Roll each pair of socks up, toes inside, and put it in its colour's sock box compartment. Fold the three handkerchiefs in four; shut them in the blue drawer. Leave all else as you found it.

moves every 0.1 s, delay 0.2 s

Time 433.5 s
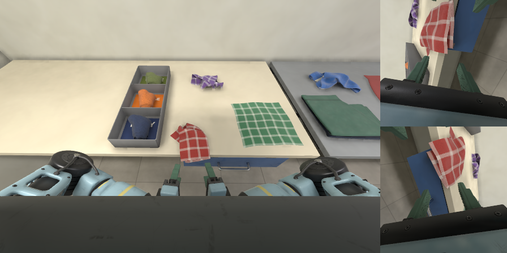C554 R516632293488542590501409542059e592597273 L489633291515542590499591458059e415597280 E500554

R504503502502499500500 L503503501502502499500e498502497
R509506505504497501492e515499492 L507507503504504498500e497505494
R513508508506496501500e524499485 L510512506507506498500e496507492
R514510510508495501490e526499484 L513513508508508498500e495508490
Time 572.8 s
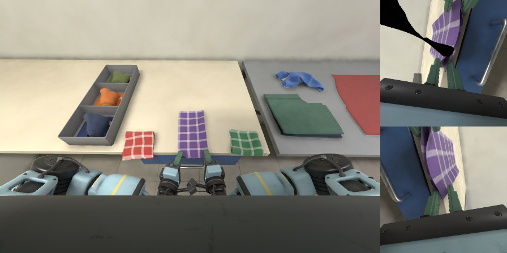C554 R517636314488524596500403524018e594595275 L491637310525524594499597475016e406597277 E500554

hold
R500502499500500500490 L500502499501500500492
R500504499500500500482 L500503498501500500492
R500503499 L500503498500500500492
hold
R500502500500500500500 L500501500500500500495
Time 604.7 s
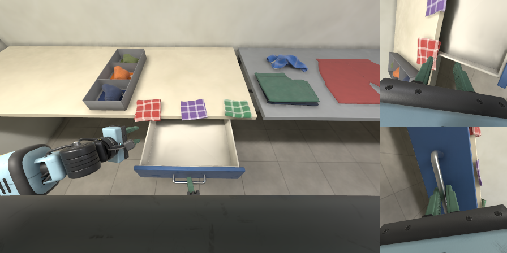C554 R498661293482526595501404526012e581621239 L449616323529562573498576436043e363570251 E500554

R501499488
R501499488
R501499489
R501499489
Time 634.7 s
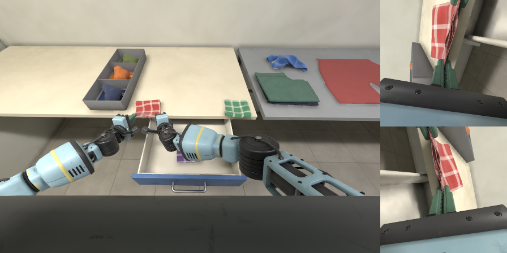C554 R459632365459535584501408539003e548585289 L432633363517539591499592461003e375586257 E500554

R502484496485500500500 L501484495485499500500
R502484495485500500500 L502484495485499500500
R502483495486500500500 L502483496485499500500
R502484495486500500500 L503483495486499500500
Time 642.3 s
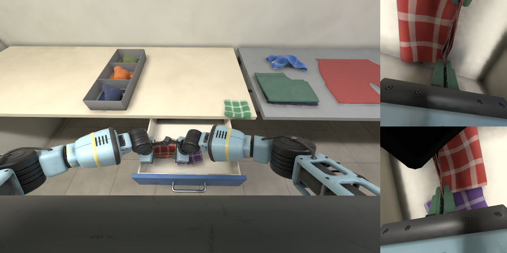C554 R480666323458590512502488599004e569590287 L454667321500599513499513401003e391586277 E500554

R501501497497500499500 L500500496497501500500
R501502497 L500500498497500501500
hold
hold
L499501500500500500500
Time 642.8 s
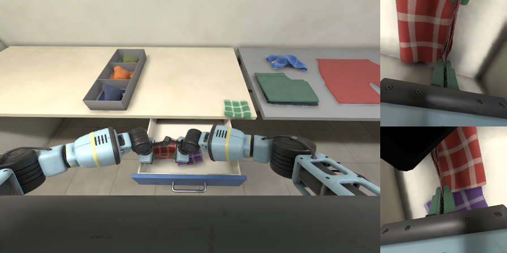C554 R480666323458590510501490599004e569590287 L454667320500600510498510401003e392586277 E500554

R501502499499500500510 L499501500500500500510
R501502497 L499500498499500500500
R500500496498500500514 L500498497499500500514
R500498496498500500500 L500497497499500499500
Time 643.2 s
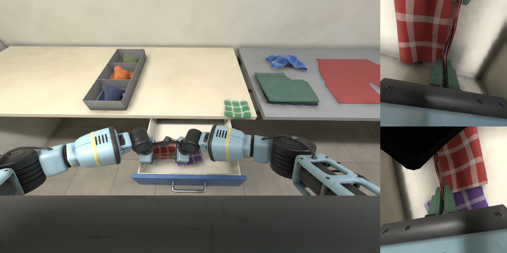C554 R481666322458590509501490600014e570590287 L454667319500600509498509400013e392586277 E500554

R500498496498500500500 L500498496498500499500
R500499497
hold
R500500500
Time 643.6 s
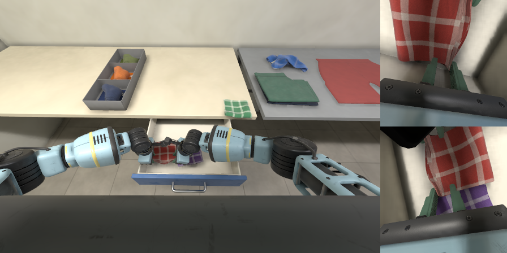C554 R481666320458591507502493600026e570590287 L454666318501600507498507400027e391585276 E500554

hold
R500500499499500500504 L501500499500500500503
R500499495496500500500 L501500494497500501500
R499496491494499501507 L501498489495500501505
R499488493 L501489493
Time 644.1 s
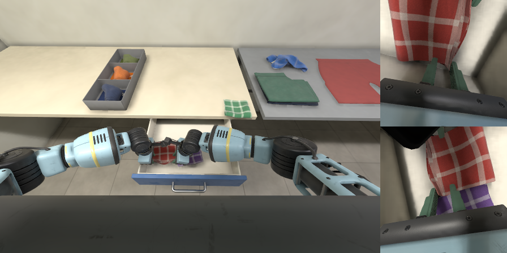C554 R481666320458591506501494600030e570590287 L454666317500600506498506400030e391585277 E500554

R500479498500500500503 L501480498e494489503
R501473502503501499500 L501473502502500499500e491486503
R502472503505500498500e508483509 L499471503505500498504
R505472504507500497500e510482509 L499471505507500497500
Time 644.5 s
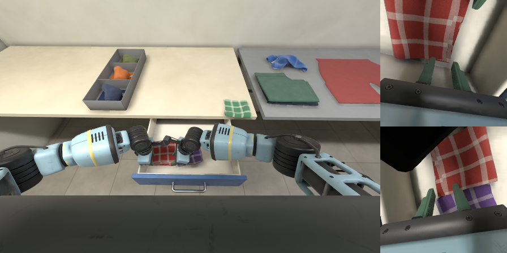C554 R480659318458591503501498600037e573587289 L454660315500600503498503400035e389582278 E500554

R508473504509501496503 L499473505509501497500
R513476504509501496500 L498475505509501497500
R516475505509501496500 L498474505509501496503
R519476505509501496500 L496475504509501496500
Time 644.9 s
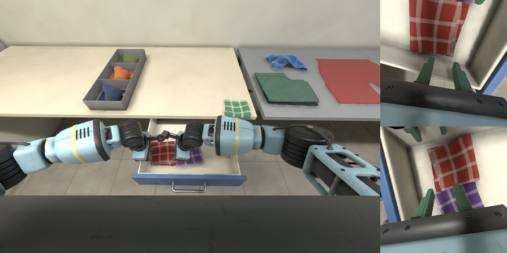C554 R483647319462592513502486599040e577580292 L454648317504599514498514401039e383577275 E500554

R522477505509501496503 L495476504510501497500
R526478505509501495500 L495477505510500497500
R527480505509500496500 L495478504509501496500
R523485504508500497500 L495483503507501497500
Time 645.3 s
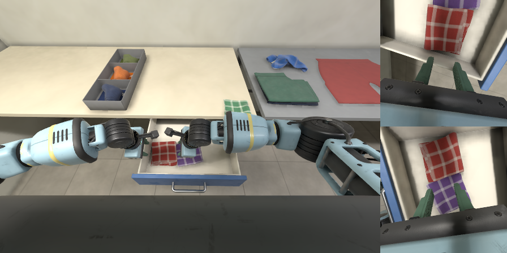C554 R492637321468591526502473596043e586574292 L452637319510595528498529404042e376573271 E500554

R517489503505501497500e513490499 L496488503505500498503
R509494501502501498500e506492501 L498494502503500499500
R503498501
hold
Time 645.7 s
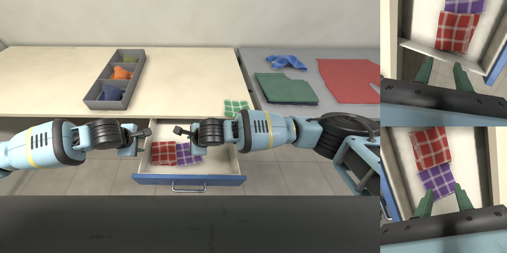C554 R501631323473589536501463593043e591570292 L450631321514592537499538407045e373571268 E500554

hold
hold
hold
R493502503499499501497 L501502504498500501497
R486503508498499502500 L503504508497500501500
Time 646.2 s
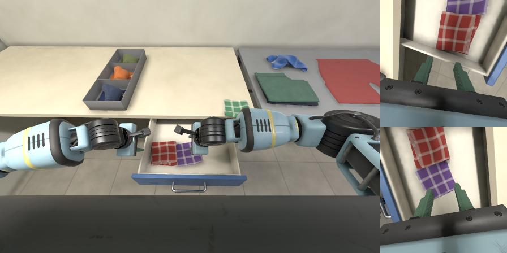C554 R501630323473589536501463593043e591570292 L450631321514592537499538408045e373571268 E500554

R478506512496500502500 L505507512496499502494
R474508515495500503500 L505509515495499503488
R473510516494499504500 L506512516494499503500
R475512516494499504481 L505513515493499503493
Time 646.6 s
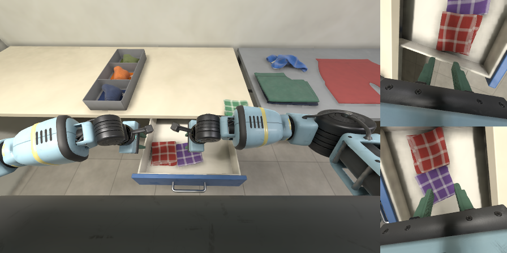C554 R494632326470590532502467595043e584572294 L452633324511594533499533406030e377572273 E500554

R478514514494499503500 L505515514494499503500
R480514513495499503491 L504516514494499503494
R483515513495499504500 L503517513494499503500e518503515
R486517512495499504494 L503517512494499503494
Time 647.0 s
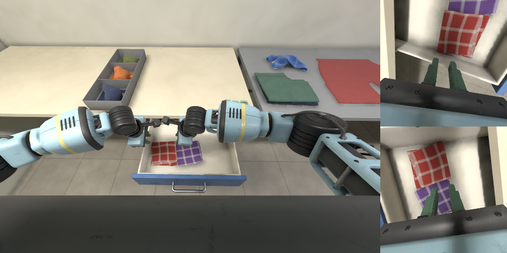C554 R484638333465591523501476597018e573575295 L454639331507597524498524403017e385575279 E500554

R490518511495499503500 L502518511494499503500
R491517511495500503497 L501519511495499503500
R494519510495500502500 L500521510495500502500
R497523510496500501500 L500523509496500501496
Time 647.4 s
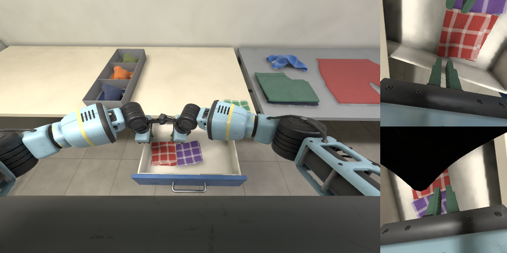C554 R478645338460591515501484599006e565579294 L455646336502599515499515401011e393576284 E500554

R499525509497500500500 L500525509497500500500
R500527508497500500494 L500526508497500500495
R501523506497500500500 L499522507497500500500
R502517504498500500500 L499516505
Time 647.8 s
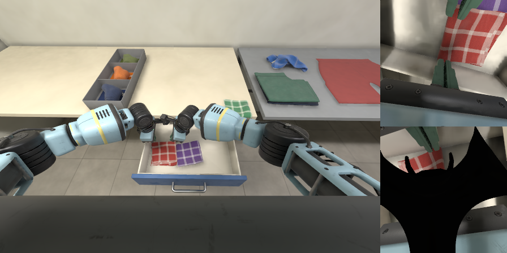C554 R477655342459591510501490599000e557583291 L455657340500600509499509400000e400581286 E500554

R501508502 L500509502
hold
R500500500 L500500500500500500500
hold
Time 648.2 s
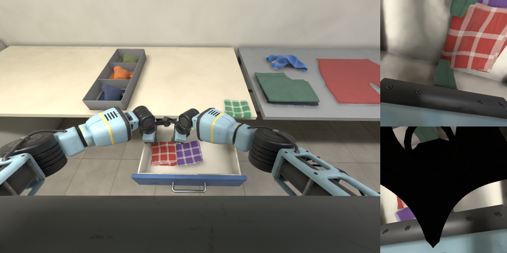C554 R478661344459591507501493600000e553585290 L455663341500600507499507400000e403582286 E500554

hold
R500501500 L501501500
R500503500 L500502499
R500504500 L500504499
R500505499499501500500 L500505499
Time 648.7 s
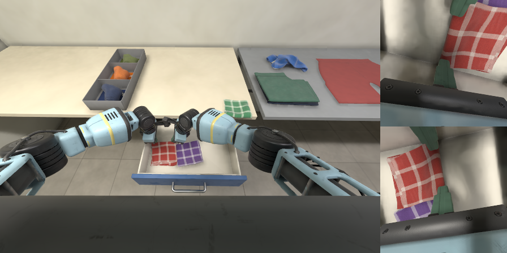C554 R478661344459591507501492600000e553585290 L455663341500600507499507400000e403583286 E500554

R500506499 L500505499
R500506498 L500505498
R500505498 L500505498
R501506498e498499500 L500505498
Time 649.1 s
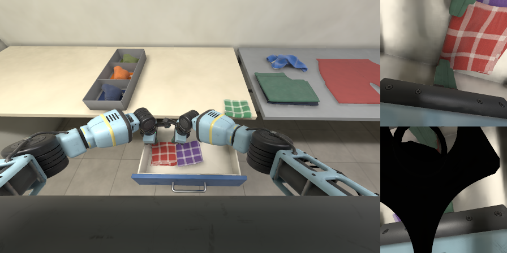C554 R478663344459591507502493600000e552586289 L455665341500600507499507400000e403584286 E500554

R501506499 L500505498
R500504499 L500506498
R500505497 L500506497
R500505497 L500505498
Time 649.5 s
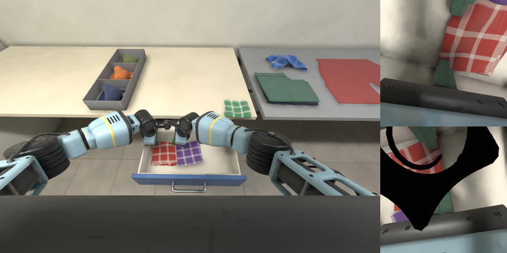C554 R478666343459591507502493600000e551587289 L455667340500600507499507400000e404585285 E500554

R500505497 L500504498
R500505497 L500505497
R500506496 L500505497
R500507496 L499505497
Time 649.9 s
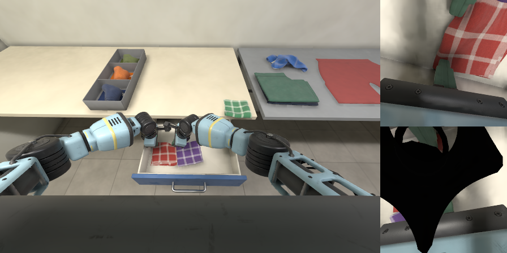C554 R478668342459591507502493600000e551588288 L455669339500600507499507400000e404586285 E500554

R500500500 L500500500
hold
R500501501
L500500501
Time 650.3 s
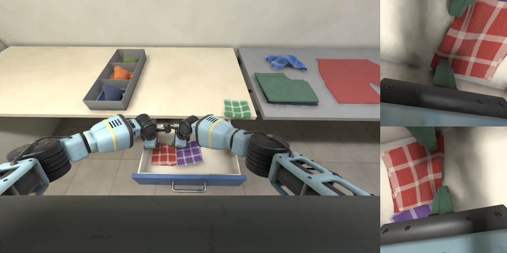C554 R478668342459591507502493600000e551588288 L455670339500600507499507400000e404586285 E500554

hold
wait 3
L499502500
hold
L500503500
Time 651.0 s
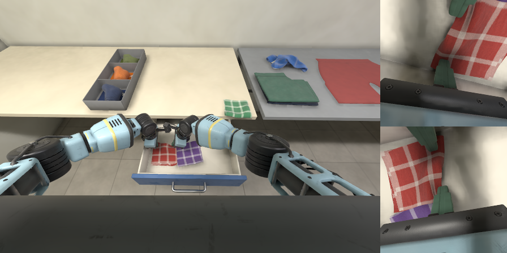C554 R478668342459591507502493600000e551588288 L455670339500600507499507400000e404586285 E500554

hold
R500500500 L500500500
hold
hold
hold
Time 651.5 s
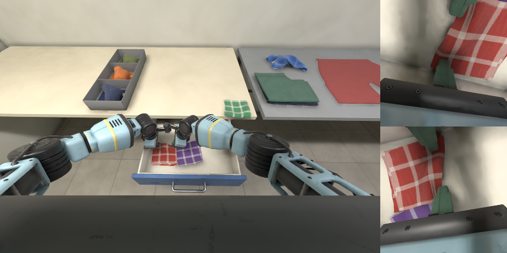C554 R478668341459591507502493600000e551588288 L455670339500600507499507400000e404586285 E500554

hold
hold
R500493500 L499493500
R499485500 L499484499500500501500
R500476500 L500474499
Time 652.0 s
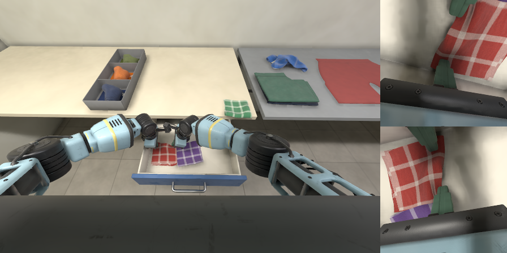C554 R478667341459591507502493600000e552588288 L455670339500600507499507400000e404586284 E500554

R500470498501499500510 L501469498501500500510
R504469497503500498508 L501468498503500499508
R507470496506501497511 L503469497506501497509
R512471494508501497500e529482509 L504470496508501496500
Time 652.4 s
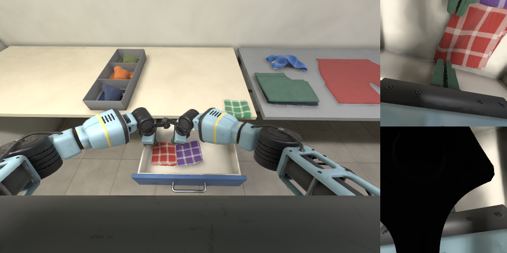C554 R478655341460591509502491600009e559583292 L455657338500600509499509400008e398581284 E500554

R518472491508500497509 L505471494508501496507
R523472490509500496500 L506472493508501496500
R527474489509501496507 L507474491509501496508
R529476488508501496500 L508476490509501496500
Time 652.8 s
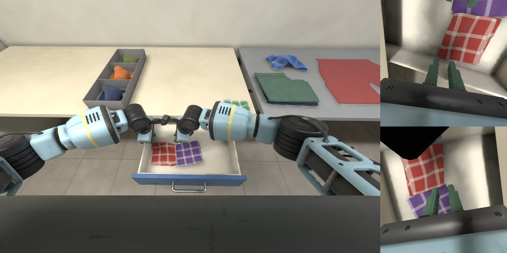C554 R486643337465591521502478598020e573575295 L457644336506598521498521402020e390578281 E500554

R530479488508501496506 L508478490509501496506e488493494
R529482490509501496500 L508482491509501496500
R529486492509501496500 L508485492509501497500
R528488495509501497500 L511487493509502497500
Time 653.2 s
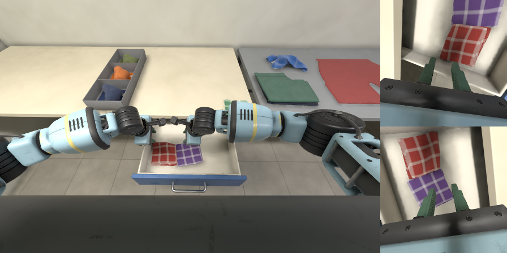C554 R498634332471590534502465594033e587571293 L460635331512593534499535406034e384575278 E500554

R529490496510500498505e527493491 L513489495510502497504
R530491496511500499500e529494489 L517490495511502496500
R532491497511501499500 L521490496511503496503
R533492498510501498500 L525491497510503497500
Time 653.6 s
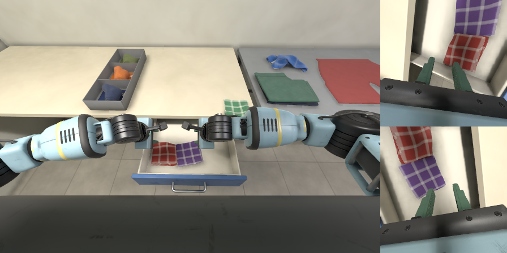C554 R511629330474584547501451587038e599568289 L466630329518586547498548412038e383576276 E500554

R534492499510501498504 L527491498510503497500
R535494500510501499500 L529492499511502497500
R537494500511501499503 L531493500511502497504
R538495501511501499500 L535494500511503497500
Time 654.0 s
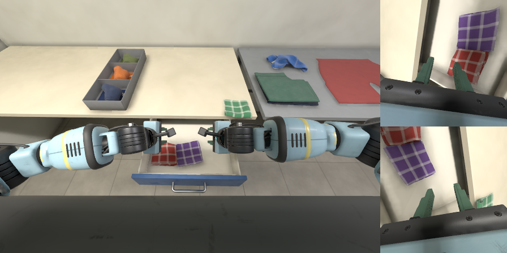C554 R525625329477577560501439579042e612567281 L477625328524577559498561421041e388581277 E500554

R537496502510501498500e527494475 L534495500510503497500
R531498502508501499500e521494479 L528497500508502497500
R523498502506501499500 L520499501506501498500
R512500500503500499500 L510500500503500499500
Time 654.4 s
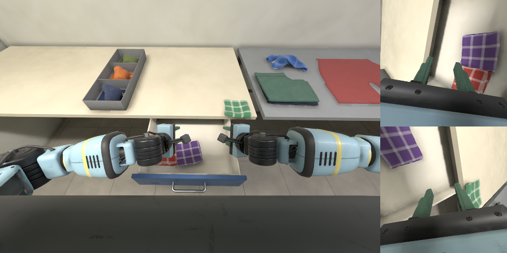C554 R539624329479568570501429570045e621566273 L490624327530567568498571430045e395586279 E500554

L504499500
hold
hold
R507501504502501500500 L507501503502501500500
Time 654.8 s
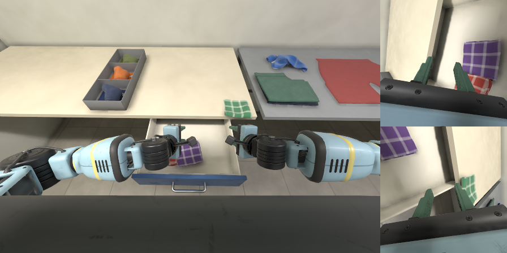C554 R544623329480566573500426567045e626565268 L494623328531564570499574433045e400589280 E500554

R515502507505501500503 L515502506504502499503e511502505
R524503510507501500500 L525503509507502499500
R529504512509502499500 L531503512508502499500
R530505514510502499500 L533505513509503498500
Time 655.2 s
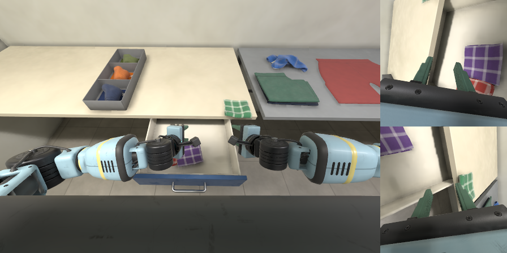C554 R550624332481561577501422562048e628565264 L500624330533559573499578437048e405590281 E500554

R528505514510502499500 L533505514509503498500
R527506515510502499500 L532506514509503498500
R526507515510502500500 L532506514509503498500e528506503
R523508513510501500500 L531508514509502499503e529505502
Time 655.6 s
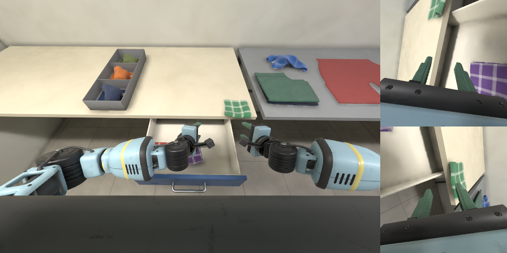C554 R562626338484549586501413550048e632567257 L514626336538548579499585448048e417595283 E500554

R522507513510501499500 L531507514509502499500e530506501
R519509514509501499500 L530509514508502499500e530507499
R517511516508501500500 L530510516508502499500e531506499
R515511518507501500500 L529510517509502499500e533504498
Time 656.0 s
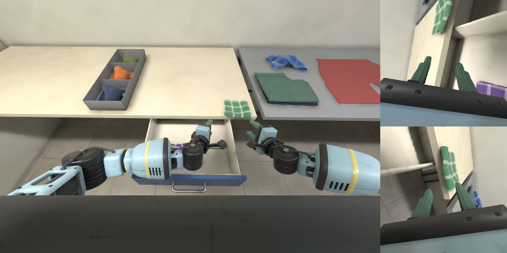C554 R571630344486537592501407537048e632570253 L528630342541537583499591460051e430598283 E500554

R513512517507501500500 L527511517508502500500
R509510514506501500500 L521509514506501500500
R506509510504501500500e494506505 L515508510504501500500
R503504505 L508504505
